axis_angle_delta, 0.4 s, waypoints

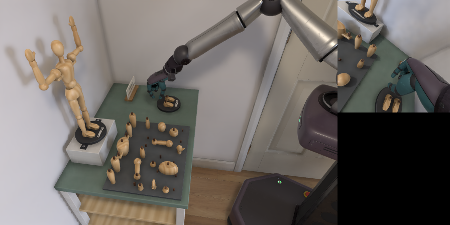R 715 113 107, 0 -1 -100, 93 37 0, 7, tips 15 31 124, 15 63 126, 7 43 74, -10 40 66, -22 40 59. Camera 218 763 745, 41 -62 -67, -84 -55 -1

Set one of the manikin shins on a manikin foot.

position: 1.3 16.8 3.0; rotation: 0.25 0.11 0.96 2.4; gripper: 0.8; thumb: 0.0 0.0 0.0; index: 0.0 0.0 0.0; middle: 0.0 0.0 0.0; ring: 0.0 0.0 0.0; little: 0.0 0.0 0.0
